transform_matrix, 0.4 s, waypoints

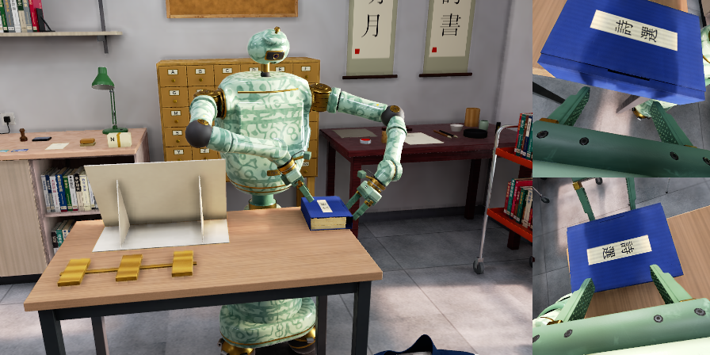R 365 53 103, 13 55 -83, 97 -25 -2, 84. L 406 218 25, -17 -64 -75, -97 25 1, 91. Base. Camera 1808 -616 672, -90 32 -30, 34 94 -1
right matrix: 0.215 0.969 0.126 0.365 0.800 -0.248 0.546 0.053 0.561 -0.016 -0.828 0.103; gripper: 0.084
left matrix: -0.183 -0.968 -0.171 0.406 -0.730 0.251 -0.636 0.218 0.659 0.008 -0.752 0.025; gripper: 0.091
base: 0.000 0.000 0.000

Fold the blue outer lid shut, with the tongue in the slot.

right matrix: 0.211 0.968 0.134 0.353 0.782 -0.249 0.571 0.008 0.586 -0.016 -0.810 0.142; gripper: 0.088
left matrix: -0.183 -0.968 -0.171 0.406 -0.732 0.251 -0.633 0.216 0.656 0.009 -0.755 0.022
